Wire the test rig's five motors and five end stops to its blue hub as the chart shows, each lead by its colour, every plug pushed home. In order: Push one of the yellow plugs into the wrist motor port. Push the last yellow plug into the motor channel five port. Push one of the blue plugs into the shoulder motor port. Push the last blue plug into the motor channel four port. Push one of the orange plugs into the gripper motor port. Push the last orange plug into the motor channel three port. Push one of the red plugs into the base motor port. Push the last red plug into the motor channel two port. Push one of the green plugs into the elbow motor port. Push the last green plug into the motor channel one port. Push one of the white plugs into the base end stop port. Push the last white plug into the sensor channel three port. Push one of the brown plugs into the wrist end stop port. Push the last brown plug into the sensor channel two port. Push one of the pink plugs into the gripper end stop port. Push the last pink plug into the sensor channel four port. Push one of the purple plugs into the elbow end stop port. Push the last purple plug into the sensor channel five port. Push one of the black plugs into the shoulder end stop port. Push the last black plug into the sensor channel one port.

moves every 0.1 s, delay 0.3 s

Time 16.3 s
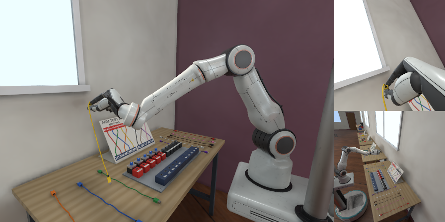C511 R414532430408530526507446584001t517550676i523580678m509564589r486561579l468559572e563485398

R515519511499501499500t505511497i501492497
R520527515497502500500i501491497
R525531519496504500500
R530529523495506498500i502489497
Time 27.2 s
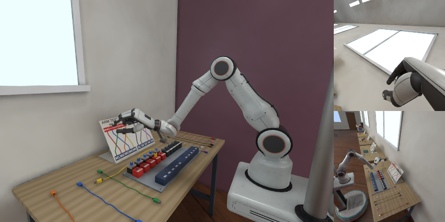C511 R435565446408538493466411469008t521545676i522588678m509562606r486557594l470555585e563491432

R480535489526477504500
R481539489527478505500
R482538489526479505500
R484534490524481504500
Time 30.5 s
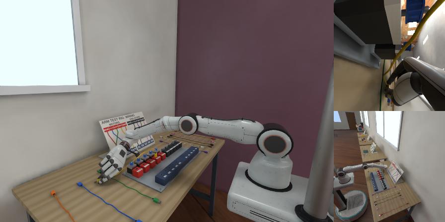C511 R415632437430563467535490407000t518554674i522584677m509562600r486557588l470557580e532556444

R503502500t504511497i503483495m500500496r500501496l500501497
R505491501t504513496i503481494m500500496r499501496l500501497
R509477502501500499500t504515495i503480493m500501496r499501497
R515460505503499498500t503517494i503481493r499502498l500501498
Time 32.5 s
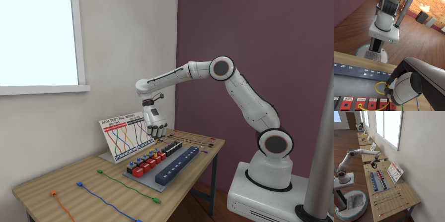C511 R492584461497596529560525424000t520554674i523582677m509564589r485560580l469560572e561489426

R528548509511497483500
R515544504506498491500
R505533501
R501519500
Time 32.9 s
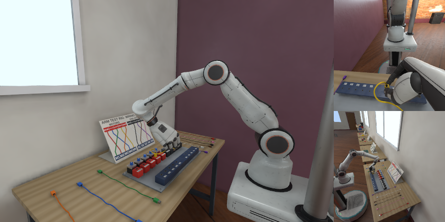C511 R514599468529580552574516435000t519554675i523582677m509564589r486561579l469560572e554494423

hold
Rt502515495i503481493
Rt501508497i502488496m500500499
Rt500504499i501492498
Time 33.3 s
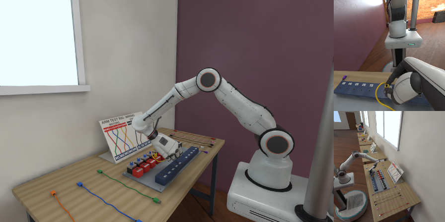C511 R516611469533577555576513436000t519554675i523583677m509564589r486561579l469560572e547501425

hold
hold
Rt501507498i501491497m500500501
hold
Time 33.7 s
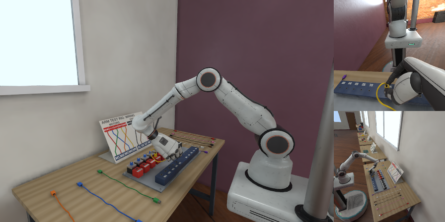C511 R516611469532577555576514436000t519553675i523583677m510564588r486561579l469560572e548501425

R500502500
R499508500
R498511500500500499500
R499508500
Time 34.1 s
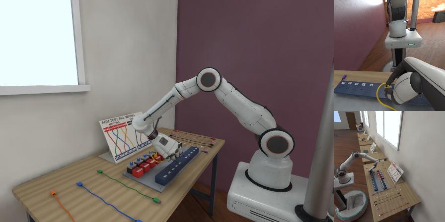C511 R516611469532577555576514436000t518552675i523582677m510564589r486561579l469560572e548501425

R500505500
R501503500
R501503500
R502503500
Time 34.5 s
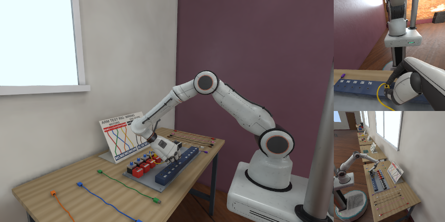C511 R515615469533577555576513436000t518552675i523582677m510564589r486561579l469560572e545504426

R502503500
Rt501509497
Rt501512497i502489497
R501501500t501514496i502486496
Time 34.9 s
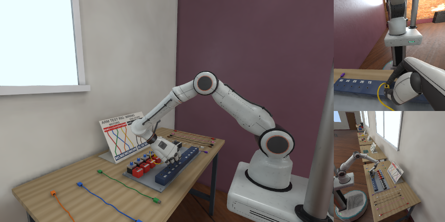C511 R515616469533577555576513436000t519552675i523582677m510564589r486561579l469560572e545505426

Rt501516495i502484494
Rt502518494i503481493
Rt502520493i504479492
Rt506525490i505475489
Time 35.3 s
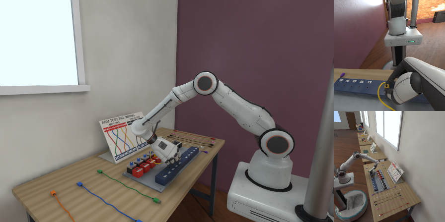C511 R515617469533577555576513436000t519553675i523582678m510564589r486561579l469560572e545505426

R502503501t506526490i504473489
R502504501t506527489i504472488
Rt505527490
hold
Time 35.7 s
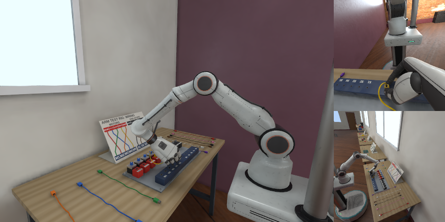C511 R515617469533577555576513436000t519554675i524581677m510564589r486561579l469560572e544505426

hold
hold
R503500502
R503502502
R504504502
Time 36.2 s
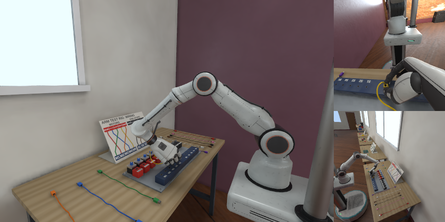C511 R515618468533577555576513436000t522554675i532580678m510564589r486561579l469560572e544505426

R504506502
R504507502
R504509502
R504510502
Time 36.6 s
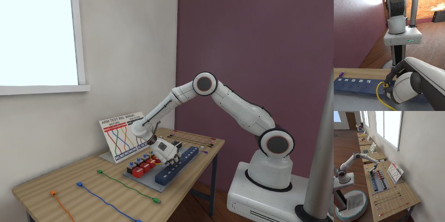C511 R515618468533577555576514436000t523554675i532580678m510564589r486561579l469560572e544505426

R504511503
R504511503
hold
hold
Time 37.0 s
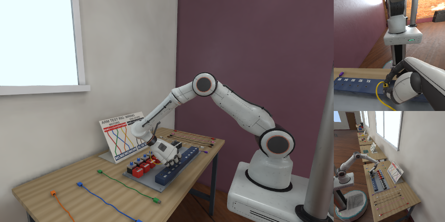C511 R515619468533577555576514436000t523554675i533580678m510564589r486561579l469560572e544506426

R504503503t501516494i495481492
R504500503t500503499i499497499
R503499503t501499500i501501500
R502498502t502499500i502501500
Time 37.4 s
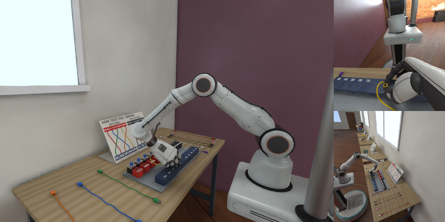C511 R515620468533577555576513436000t523554675i533580677m510564589r486561579l469560572e543507426

R503496502t502499500i502502500
R502494500t501498500i501502500
R498485494t501496500i498504500m500499504r500499502l500499502
R494475487t501496500i498502500
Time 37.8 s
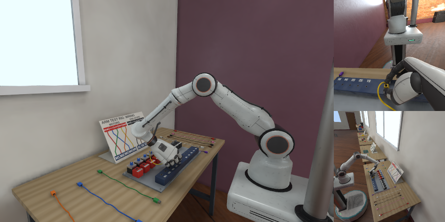C511 R515619469533577555576513436001t522551676i532582678m510564589r486561579l469560572e544506426

R491464482t500497500i496501500m500499505r500497504l500500503
R489460481500501501500t499498501i496501501m499499507r500496505l501497507
R484459483497503504500i495502501m499500508r500498508l501498505
R478462488494507510500i496502500m500499508l500500504
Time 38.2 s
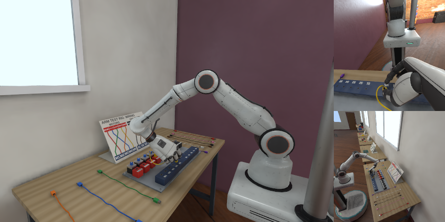C511 R514613466532577555576513436005t523548676i531585678m510563592r486560581l468559573e545503424

R464474491488513521500i496501499m500499506r500500504l501500502
R451486492482518530500i497501500r500500503l501500502
R442491492479519534500r500500503l501500502
R438493491480519535500i499500500r500500503l500500502
